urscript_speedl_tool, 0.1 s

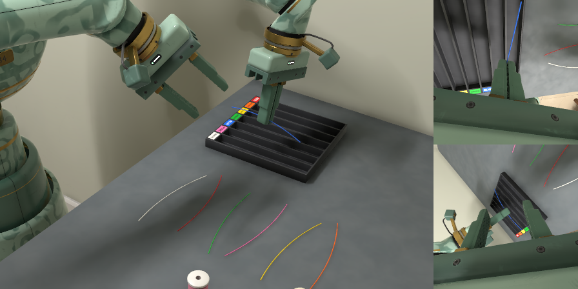R 0 405 742, 69 70 15, -69 71 -15, 50. L 107 501 854, -14 98 -14, -69 -20 -70, 1. Camera 579, 2 55 83, 100 -4 0

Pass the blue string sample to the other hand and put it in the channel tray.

speedl(in_tool([0.000, 0.000, 0.000, 0.00, 0.00, 0.00]), a=5) # right
rq_move(139) # right
speedl(in_tool([0.006, -0.062, 0.011, 0.42, 0.05, -0.53]), a=5) # left
rq_move(248) # left
